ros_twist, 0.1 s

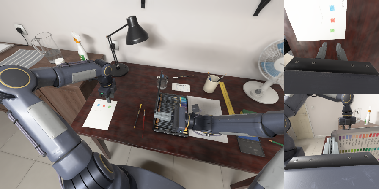R 375 83 182, -15 99 1, 99 15 0, 1. L 444 379 93, 0 0 -100, 100 7 0, 29. Base. Camera 46 29 689, 62 24 -75, 36 -93 0

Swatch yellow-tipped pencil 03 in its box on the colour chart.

right_twist: {linear: {x: 0.000, y: 0.000, z: 0.000}, angular: {x: 0.00, y: 0.00, z: 0.00}}
right_gripper: {position: 0.000}
left_twist: {linear: {x: -0.029, y: -0.096, z: -0.008}, angular: {x: 0.01, y: 0.00, z: 0.96}}
left_gripper: {position: 0.029}
cmd_vel: {linear: {x: 0.000, y: 0.000}, angular: {z: 0.00}}
